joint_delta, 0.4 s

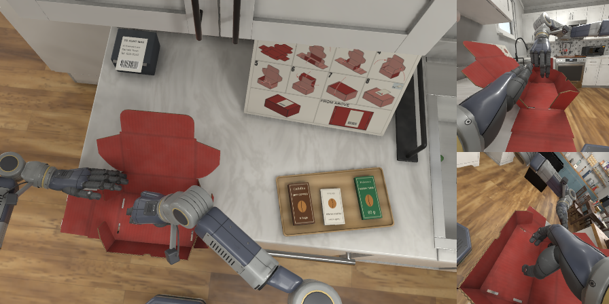R joints 28 93 -90 82 117 -60 -41, 487 3 1006, 0 0 -100, 2 100 0, 55, tips 15 12 124, 23 81 125, 6 82 125, -10 40 66, -22 39 59. L joints 40 63 -66 45 131 -96 -58, 514 158 974, -45 -62 -64, -39 78 -48, 29, tips 55 -104 74, 27 -144 97, 4 -153 102, -18 -145 97, -39 -120 88. Torso joints 577. Base. Camera 381 -195 1990, 30 3 -95, 11 -99 1

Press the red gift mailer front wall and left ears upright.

R495428447492455557468500t500500500i500500500r500500500l500500500 L500500500500500500500499t500500500i500499499m500500500r500500501l500497496
